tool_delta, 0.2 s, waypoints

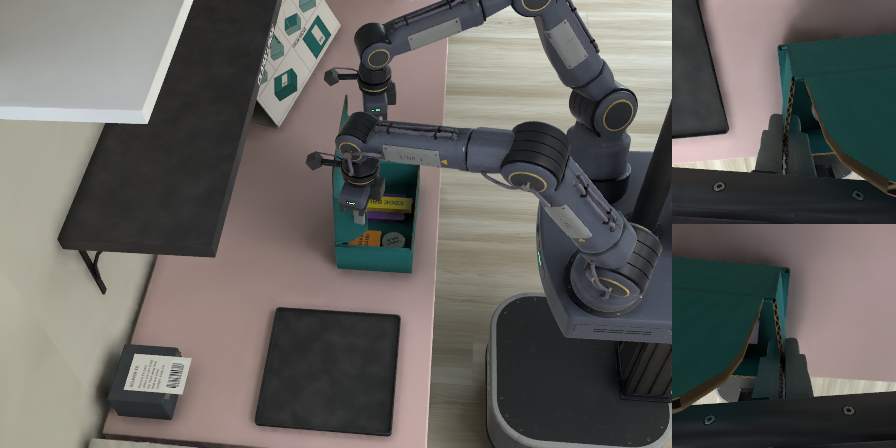R -10 1225 1223, -4 100 1, -4 -1 100, 2. L -44 1226 981, -4 100 1, 31 1 95, 2. Base. Camera 1412, -6 78 62, 100 7 0

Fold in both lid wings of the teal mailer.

R486487508498516520498 L486513508501515480498 B500500500
